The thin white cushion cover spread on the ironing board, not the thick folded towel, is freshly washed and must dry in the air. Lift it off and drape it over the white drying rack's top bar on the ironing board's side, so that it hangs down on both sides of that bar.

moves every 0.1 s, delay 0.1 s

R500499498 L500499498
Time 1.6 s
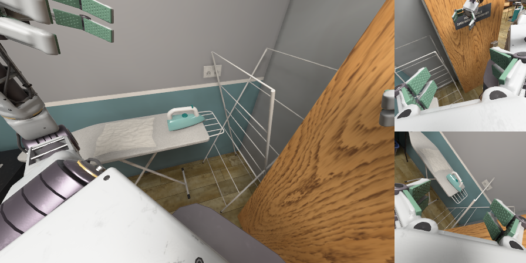C543 R566517296446545571560461570112e601493154 L461505309593536496498495400112e382581320

L499501501500499500500
L498504505500497500496
L496511512499494500500
L494520520498491501496
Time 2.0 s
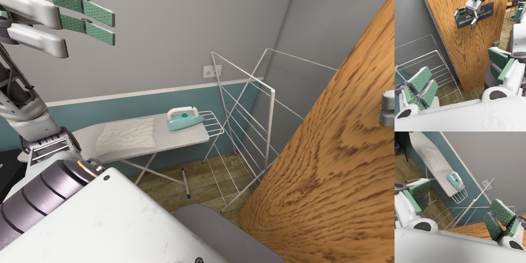C543 R566517296446545571560461570112e601493154 L460507311593536499501495400108e383582320

L491527529497488501500
L489532535497485501496
L489534537497483501500
L488535538496483501496
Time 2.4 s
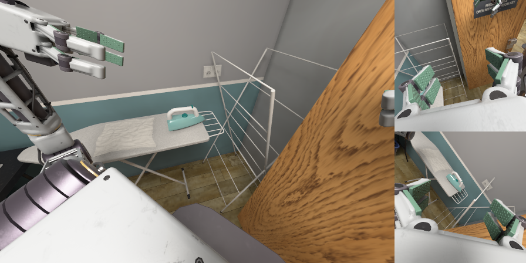C543 R566517296446545571560461570112e601493154 L455522327591537518523490403100e389599315

L488535538496483501500
L488535537497483501497e510530476
L487534537497483502500
L487534536497483502496
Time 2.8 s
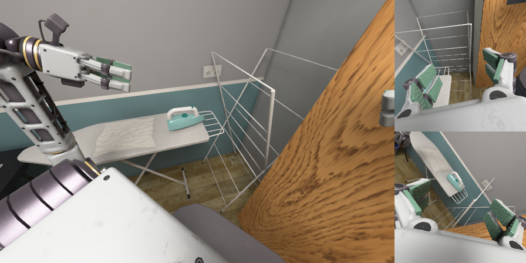C543 R566517296446545571560461570112e601493154 L449538345584540537546484413094e394613306

L487533535497484501500
L487533535496484501497
L487532535496484501500
L486532535497484501496
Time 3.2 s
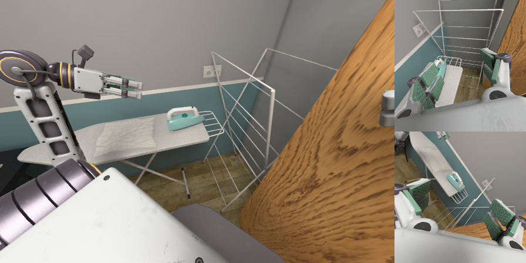C543 R566517296446545571560461570112e601493154 L444551358575543551563480425086e398621298

L485533534497484502500
L485533534495484503496
L484534535494484504500
L484534535493484505497
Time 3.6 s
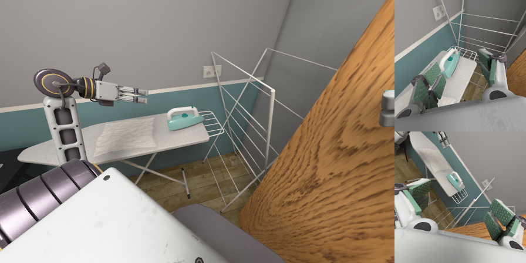C543 R566517296446545571560461570112e601493154 L438566374560549563579478443078e400626289

L483535535492484506500
L482535534491484507496
L482535534491484507500
L482535533491484506496
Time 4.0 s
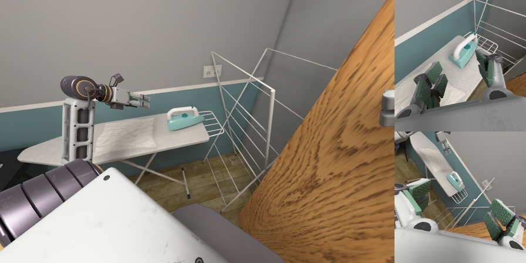C543 R566517296446545571560461570112e601493154 L430583389540562568591479465071e396624286

L482536532491485506500
L483537531492485506497
L484539530492484506500
L484540528491484506496
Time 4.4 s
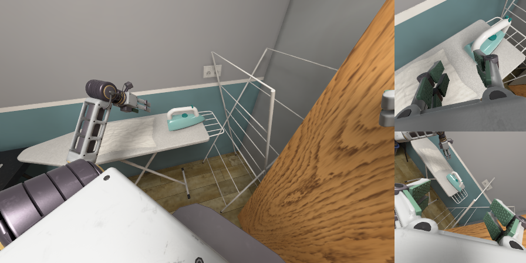C543 R566517296446545571560461570112e601493154 L422600403519574565598484489064e392619288

L485541525491485506500
L487543522491485506497e500493517
L490546518492485507500e503496516
L493548512492485507500e501494514
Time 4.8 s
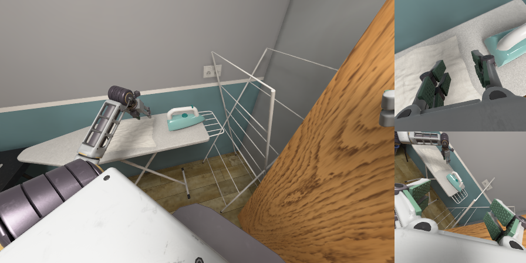C543 R566517296446545571560461570112e601493154 L415622415495584554598495517057e391615296

L497544506494489504500e493488508
L499538501497494502500e493492500
L500529498
L500519498
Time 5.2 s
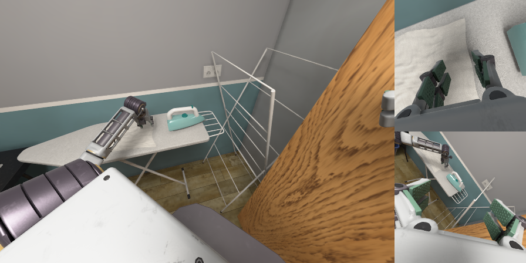C543 R566517296446545571560461570112e601493154 L414640416486587547596500527057e389613296

L500508499
hold
hold
hold
hold
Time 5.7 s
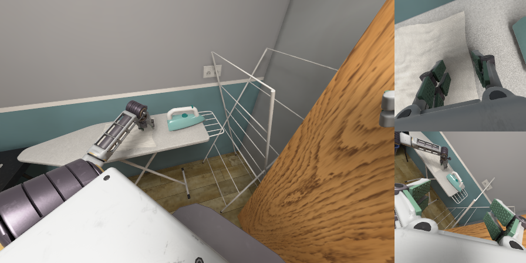C543 R566517296446545571560461570112e601493154 L414643416486587548596500527057e389614296

hold
hold
L500496498
hold
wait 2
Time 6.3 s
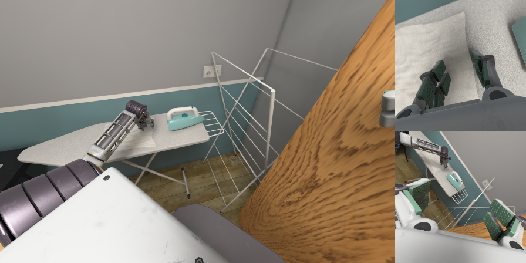C543 R566517296446545571560461570112e601493154 L414642416486587548596500527057e389614296

hold
L501501499
L501503499
L500503499
L500503499
L501503499
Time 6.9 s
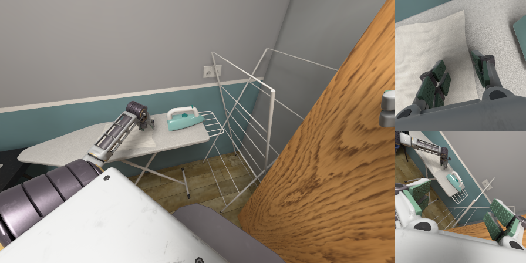C543 R566517296446545571560461570112e601493154 L414644416486587548596500527057e389614296

L501503499
L500503499
L500504499
L500504499
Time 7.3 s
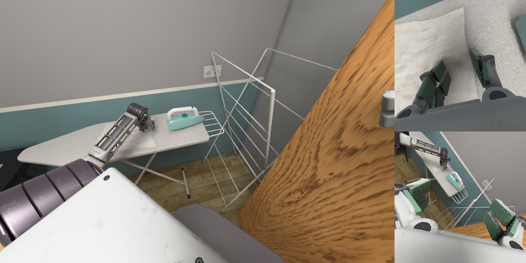C543 R566517296446545571560461570112e601493154 L414646417486587548596500527057e390615295

L500503498
L500503498
L500504498
L500498499
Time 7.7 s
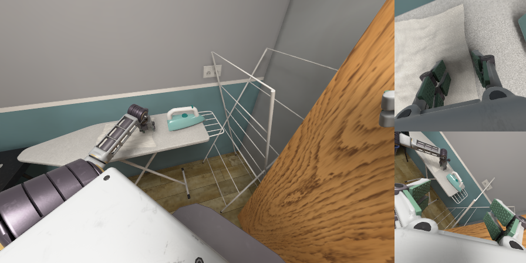C543 R566517296446545571560461570112e601493154 L414648417486587548596500527057e390615295

hold
L500498499
hold
hold
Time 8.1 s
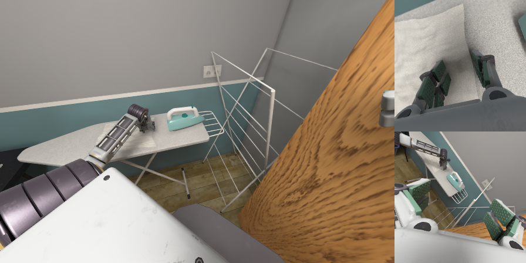C543 R566517296446545571560461570112e601493154 L414648417486587548596500527057e390615295

hold
L500500499
L500501499500500500460
L500501499500500500460
L501501499500500500460
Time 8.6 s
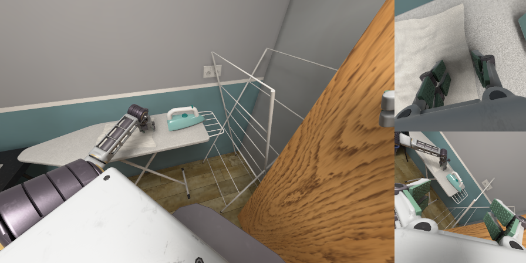C543 R566517296446545571560461570112e601493154 L414648417486587548596501527049e390615295

L501502499500500499490
L501502499500500499490
L500502499501500499490
L500502499501500499490
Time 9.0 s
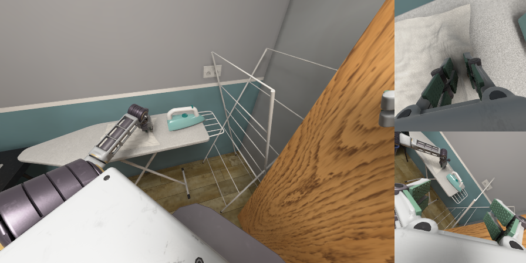C543 R566517296446545571560461570112e601493154 L414648417486587547596501527024e390615295

L501501499500500500495
L501501499500500500495
L500502499500500500494
L501501499500500499495
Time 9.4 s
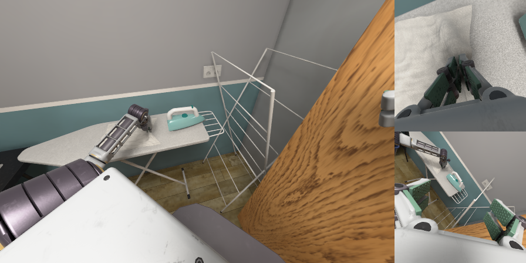C543 R566517296446545571560461570112e601493154 L414648417486587548596501527003e390615295

hold
hold
hold
hold
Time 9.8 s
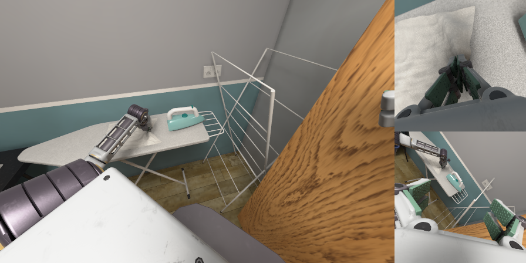C543 R566517296446545571560461570112e601493154 L414648417486587548596500527002e390615295

hold
L501496499500501500500
L502489501
L504476504501502500500
L506464505501503500500
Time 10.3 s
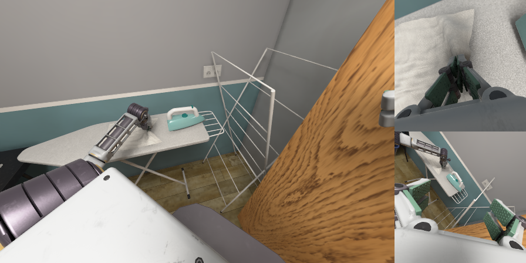C543 R566517296446545571560461570112e601493154 L415645417487587548597500526002e390614295

L507454506500504500500
L508448508500504500500
L509445510501504500500
L509445510501504500500e501482525
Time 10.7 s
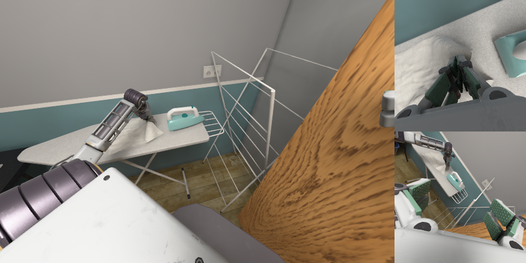C543 R566517296446545571560461570112e601493154 L418625421490586550598500521002e388609302

L509446509501504500500
L509446509501505500500
L509447509501505500500
L509446509501505500500
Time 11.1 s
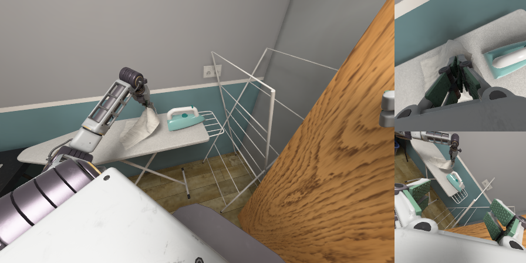C543 R566517296446545571560461570112e601493154 L422600426493586551599500514002e387596316

L509446508501504500500
L509448508501504499500e501468521
L508453507501504499500e502470518
L507458506502504500500e498466513
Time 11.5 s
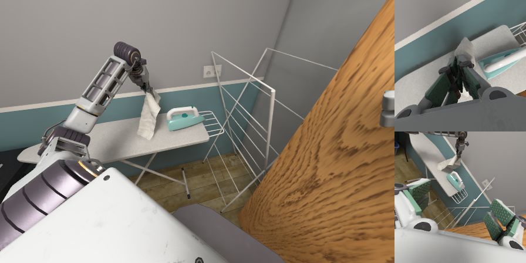C543 R566517296446545571560461570112e601493154 L426578430496585552600499508002e387582325

L506464505502503500500e497468509
L505468504501503500500e499471508
L505472503e503480508
L505475502501502500500
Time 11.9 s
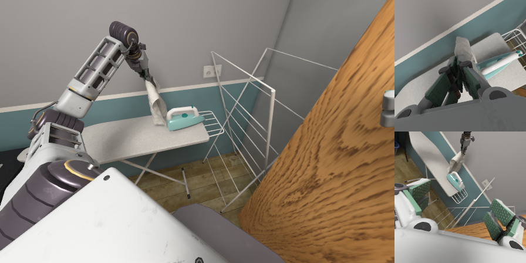C543 R565517296446545571560461570112e601493154 L427566433498585553600500505002e386571327

L506477502501503500500
L507475503
L507472503501502500500
L509470502501503500500
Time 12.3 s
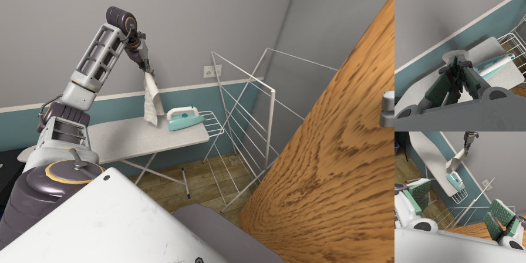C543 R566517296446545571560461570112e601493154 L430556435500584553600499502002e391568332

L510469501501503500500
L512469500501502500500
L513469499501502500500
L515470499501503500500e518485513
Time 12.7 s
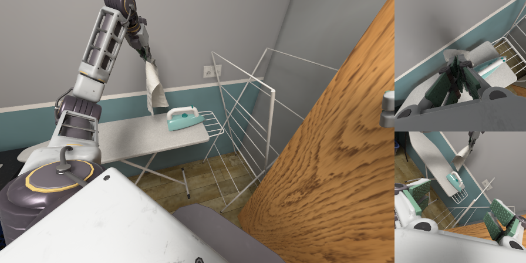C543 R566517296446545571560461570112e601493153 L434544436502584554600499498002e399566339

L516470499501503500500e515483510
L518470497501503500500e514481509
L521471496501503500500e515482509
Re502499503 L524471494501503500500e515481508
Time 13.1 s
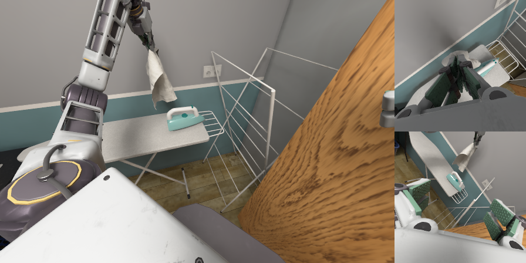C543 R565517296446545571560461570112e601493153 L441531436504584554600499493002e406558344

L528472492501503500500e516480507
L532474490501503500500e516482506
L537476488501504500500e515479505
L541478485501504500500e515481504
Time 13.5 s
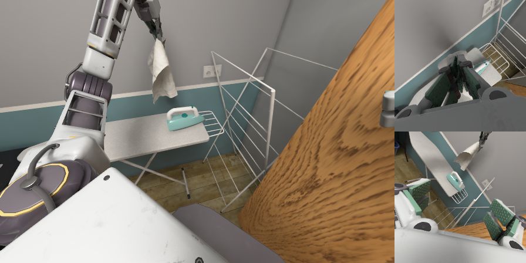C543 R565517296446545571560461570112e601493153 L454521433506583555599500489002e413550347

L544481482501504499500e516484504
L548485479501504499500e513485502
L549490477501505500500e513485502
L549494476501505500500e511486501
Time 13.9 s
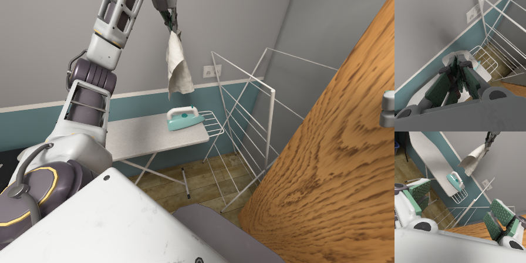C543 R565517296446545571560461570112e601493153 L477514425510582556598500483002e419540349

L549497476501505499500e513489502
L549499475501505499500e514490502
L549502475500504500500e519491503
L548502475500504500500e520493503
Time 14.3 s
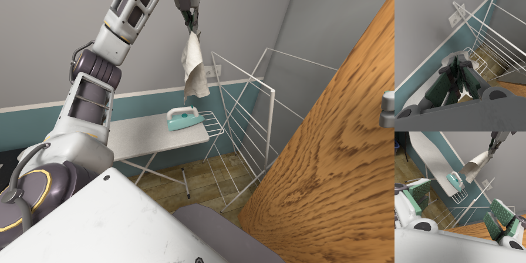C543 R565517296446545571560461570112e601493153 L495514417513582556597500477002e423536349

L547502476501505500500e519491502
L542501478501504499500e517491501
L533501481500503499500e518495502
L522500486500503499500
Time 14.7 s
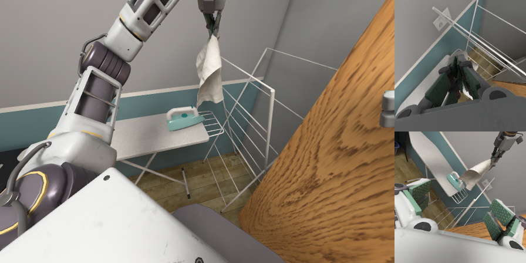C543 R565517296446545571560461570112e600493153 L516515407517581556596500471002e433532351

L513500492
L505499496
hold
hold
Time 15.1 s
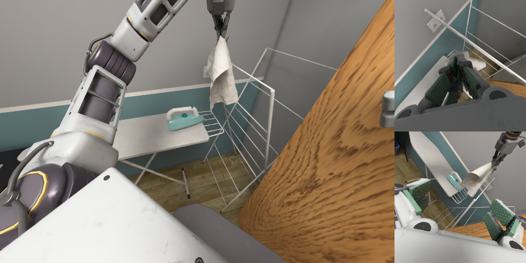C543 R565517295446545571560461570112e601493153 L520515405518581556595500470002e435532351

L499498499
hold
hold
hold
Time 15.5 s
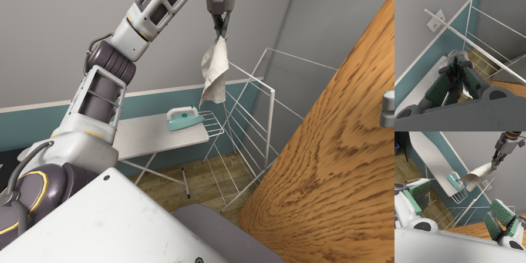C543 R565517295446545571560461570112e601493153 L520515405518581556595500470002e435532351

hold
hold
hold
hold
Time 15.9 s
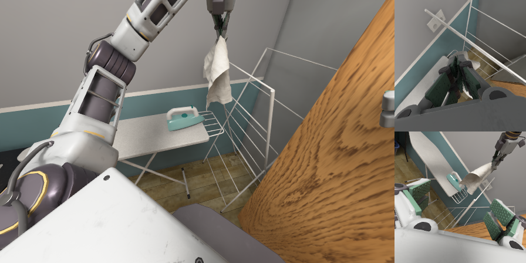C543 R565517295446545571560461570112e601493153 L520515405518581556595500470002e435532351

hold
hold
hold
hold
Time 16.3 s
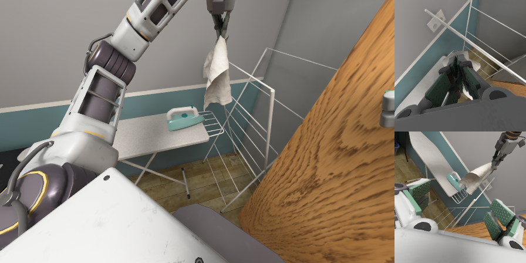C543 R565517295446545571560461570112e601493153 L520515405518581556595500470002e435532351

hold
hold
hold
hold
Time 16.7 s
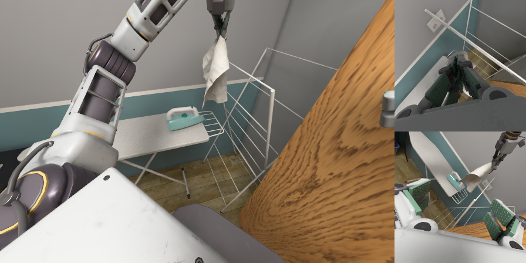C543 R565517295446545571560461570112e601493153 L520515405518581556595500470002e435532351

hold
hold
hold
hold
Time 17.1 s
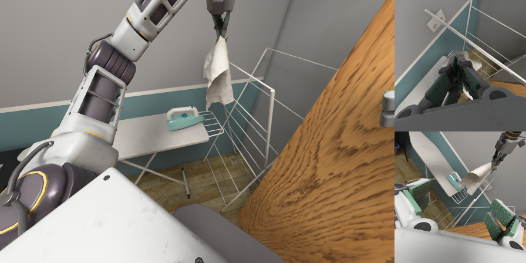C543 R565517295446545571560461570112e601493153 L520515405518581556595500470002e435532351

hold
hold
hold
hold
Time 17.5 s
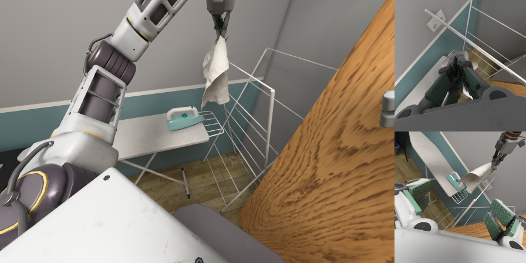C543 R565517295446545571560461570112e601493153 L520515405518581556595500470002e435532351

hold
hold
hold
hold
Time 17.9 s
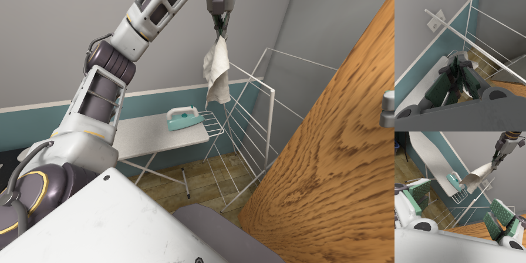C543 R565517295446545571560461570112e601493153 L520515405518581556595500470002e435532351

hold
hold
hold
hold
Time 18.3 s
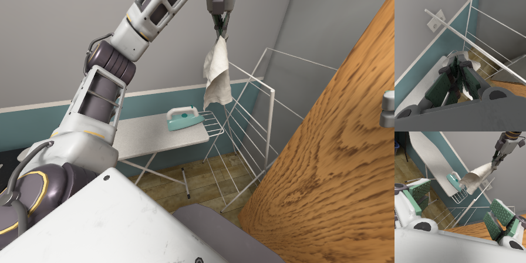C543 R565517295446545571560461570112e601493153 L520515405518581556595500470002e435532351

hold
hold
hold
hold
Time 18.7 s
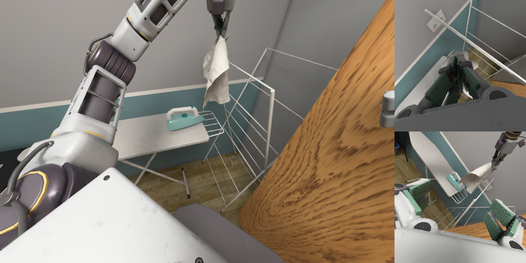C543 R565517295446545571560461570112e601493153 L520515405518581556595500470002e435532351

hold
hold
hold
hold
